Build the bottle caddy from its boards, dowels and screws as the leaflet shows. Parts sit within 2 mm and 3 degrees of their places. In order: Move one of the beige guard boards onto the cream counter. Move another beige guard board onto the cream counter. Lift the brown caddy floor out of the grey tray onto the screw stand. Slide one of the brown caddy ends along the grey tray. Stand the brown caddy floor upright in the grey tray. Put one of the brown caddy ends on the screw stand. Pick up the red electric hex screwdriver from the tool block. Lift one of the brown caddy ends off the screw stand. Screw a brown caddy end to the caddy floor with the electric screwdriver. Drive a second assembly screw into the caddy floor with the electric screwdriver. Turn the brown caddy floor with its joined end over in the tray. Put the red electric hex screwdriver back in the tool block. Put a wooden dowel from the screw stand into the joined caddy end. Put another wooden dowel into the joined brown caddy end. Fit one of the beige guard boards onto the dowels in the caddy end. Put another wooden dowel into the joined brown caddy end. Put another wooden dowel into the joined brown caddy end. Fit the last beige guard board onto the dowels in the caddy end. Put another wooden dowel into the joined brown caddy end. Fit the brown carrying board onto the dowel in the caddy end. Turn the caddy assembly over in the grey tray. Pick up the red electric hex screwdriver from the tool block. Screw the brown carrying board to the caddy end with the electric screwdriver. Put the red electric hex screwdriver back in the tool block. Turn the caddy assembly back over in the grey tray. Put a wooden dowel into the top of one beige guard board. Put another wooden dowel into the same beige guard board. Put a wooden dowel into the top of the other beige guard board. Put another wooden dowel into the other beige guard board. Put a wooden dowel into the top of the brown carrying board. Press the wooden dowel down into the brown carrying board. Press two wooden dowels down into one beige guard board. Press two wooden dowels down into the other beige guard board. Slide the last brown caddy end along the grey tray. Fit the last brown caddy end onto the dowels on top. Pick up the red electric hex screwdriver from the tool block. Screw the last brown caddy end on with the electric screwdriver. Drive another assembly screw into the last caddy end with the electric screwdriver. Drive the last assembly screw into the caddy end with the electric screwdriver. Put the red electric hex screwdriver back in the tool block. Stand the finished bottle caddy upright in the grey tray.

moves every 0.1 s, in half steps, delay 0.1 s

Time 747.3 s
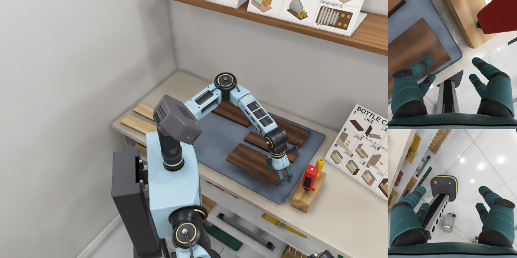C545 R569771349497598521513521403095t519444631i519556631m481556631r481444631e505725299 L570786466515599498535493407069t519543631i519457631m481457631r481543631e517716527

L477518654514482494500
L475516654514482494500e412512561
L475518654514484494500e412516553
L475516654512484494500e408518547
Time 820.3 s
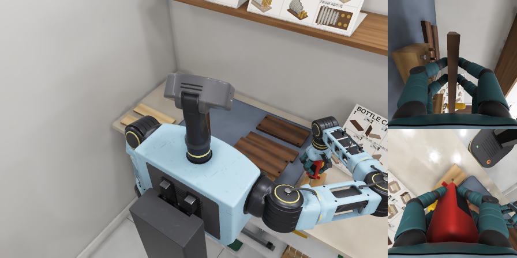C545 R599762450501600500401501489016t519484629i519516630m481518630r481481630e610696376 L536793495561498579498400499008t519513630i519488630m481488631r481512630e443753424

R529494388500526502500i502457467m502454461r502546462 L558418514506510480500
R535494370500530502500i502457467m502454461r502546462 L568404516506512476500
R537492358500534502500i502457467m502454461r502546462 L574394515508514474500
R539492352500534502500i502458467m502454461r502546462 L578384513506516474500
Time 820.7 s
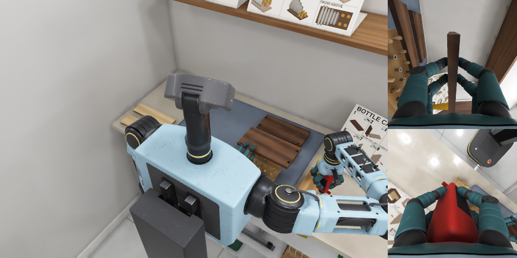C545 R605762431500600500400500505016t519484629i519516630m481518630r481481630e612694358 L547779498565488575487401496008t519513630i519488630m481488631r481512630e446753428

R537492350498536502500i502458467m502454461r502546462 L578380505506518476500
R539492350498536502500i502457467m502454461r502546462 L576378497506520476500e540498524
R539492350498536502500i502458468m502454461r502546462 L574378489506522478500e538498524
R539492350498536500500i502458468m502454461r502546462 L572378481506524480500
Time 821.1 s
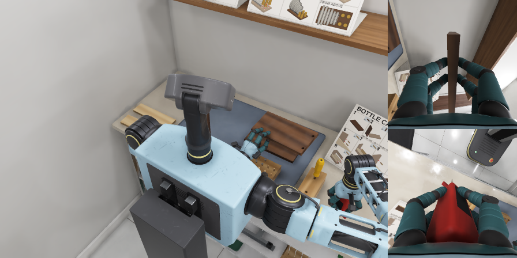C545 R613761405500600501403499525016t519484629i519516630m481518630r481481630e607689333 L561759499570477567473404495008t519513630i519488630m481488631r481512630e452754433

R535492358498534500500i502458468m502454461r502546462 L570378471504528484500
R531492370498530500500i502458468m502454461r502546462e427470415 L568378460504532488500
R525492390500526502500i502458468m502454461r502546462e436478434 L562386450504536494500
R521492408500522500500i502458468m502454461r502546462 L556398440506540504500
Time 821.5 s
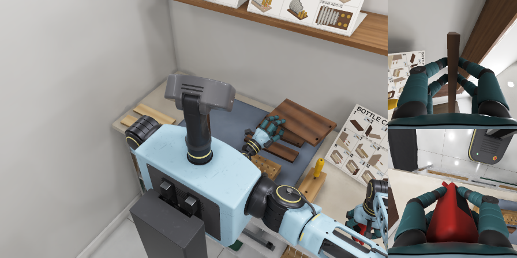C545 R619760382499600501410499544016t519484629i519516630m481518630r481481630e594683315 L574738494578469555465406498008t519513630i519488630m481488631r481512630e458753437

R517494428500518500500i502458468m502454461r502546462 L544422440506540514500m500544461r500456462
R512494444498514500500i502458468m502454461r502546462 L528448446506538522500
R506494462i503458468m502454461r502546462 L510476460504530528500
R502496480i503458468m502454461r502546462 L494498476504522530500
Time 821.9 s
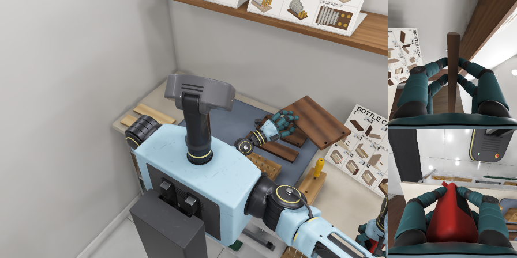C545 R623760370499600501415498553016t519484629i519516630m481518630r481481630e586680307 L582726484591476535473404501008t519513630i519488630m481488631r481512630e461752437

Ri503458468m502454461r502546462 L484512490504514530500
Ri503458468m502454461r502546462 L482518500502508526500
Ri503458468m502454461r502546462 L482516504502504520500
Ri503458468m502454461r502546462 L484514504500502516500
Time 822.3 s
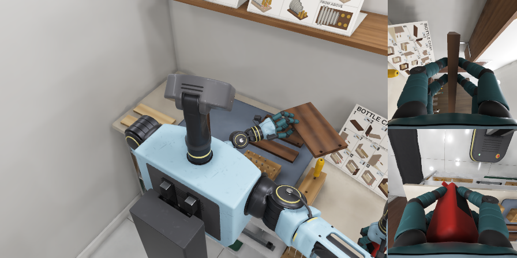C545 R623760368499600501416499553016t519484629i519516630m481518630r481481630e585679307 L581729482596492526491400501008t519513630i519488630m481488631r481512630e462752432

Ri503458468m502454461r502546462 L488508502500502510500
Ri503458468m502454461r502546462 L492502500
Ri503458468m502454461r502546462
Ri503458468m502454461r502546462
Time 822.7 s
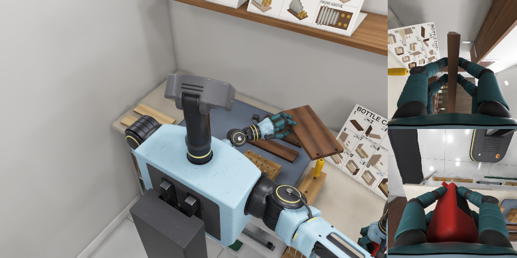C545 R623760368499600501415499553016t519484629i519516630m481518630r481481630e585679307 L580731482597498525498400500008t519513630i519488630m481488631r481512630e463752430

Ri503458468m502454461r502546462 L496498500498500498500
Ri503458468m502454461r502546462
Ri503458468m502454461r502546462
Ri503458468m502454461r502546462
R494494500i503458468m502454461r502546462 L494496498
R494494502i503458468m502454461r502546462 L494494498
Ri503458468m502454461r502546462
Ri503458468m502454461r502546462
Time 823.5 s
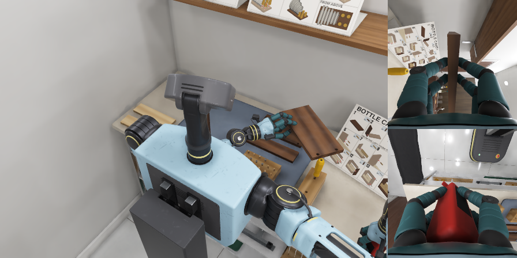C545 R623760368499600501415499553016t519484629i519516630m481518630r481481630e585679307 L579730482597498525497400501008t519513630i519488630m481488631r481512630e463752430

Rt498527487i503458468m502454461r502546462
Ri503458468m502454461r502546462
Ri503458468m502454461r502546462
Rt499527486i503458468m502454461r502546462
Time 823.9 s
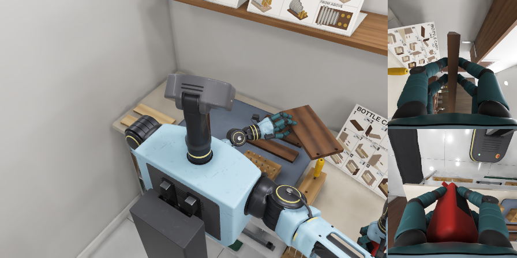C545 R623760368499600501415499553016t519484629i519516630m481518630r481481630e585679307 L579730482597498525498400501008t519513630i519488630m481488631r481512630e463752430

Ri503458468m502454461r502546462 Le496504512
Ri503458468m502454461r502546462
Ri503458468m502454461r502546462 Le494504516
Ri503458468m502454461r502546461
Ri503458468m502454461r502546461 Lt500469481i500543462m500544460r500456461
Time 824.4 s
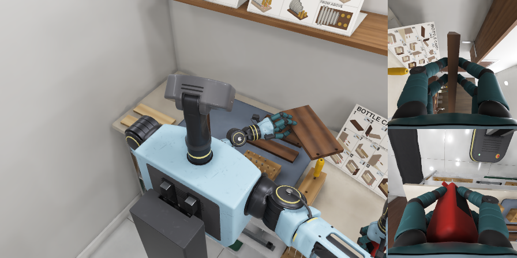C545 R623760368499600501415499553016t519484629i519516630m481518630r481481630e585680307 L579730482597498525497400501008t519513630i519488630m481488631r481512630e462753431

Ri503458468m502454461r502546461
Ri503458469m502454461r502546462
Ri503458469m502454461r502546462
Ri503458468m502454461r502546461
Ri503458468m502454461r503546461 B500500501
Ri503458469m502454461r503546462 B501503507
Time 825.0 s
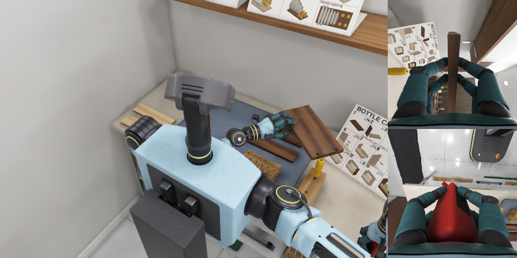C545 R623760368499600501415499553016t519484629i519516630m481518630r481481630e585680307 L579730482597498525497400501008t519513630i519488630m481488630r481512630e462753432

Ri503458469m502454461r503546462 B503507517
R494496502i503458469m502454461r503546462 B505511529
Ri503458469m503454461r503546462 B506515541
Ri503458469m503454461r503546462 B507520551
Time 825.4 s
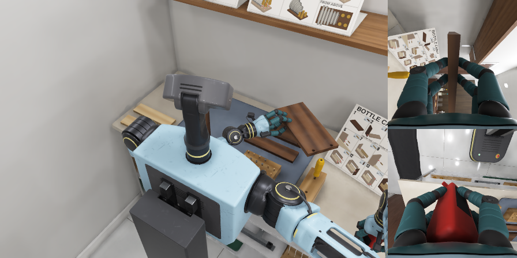C545 R623760377499600501413498549016t519484629i519516630m481518630r481481630e587680314 L573730488595498530498400500008t519513630i519488630m481488630r481512630e458753433

Ri503458469m503454461r503546462 B508524560
Ri503458469m503454461r503546462 B509526567
Ri503458469m503454461r503546462 B510528573
Ri503458469m503454461r503546462 B510530577
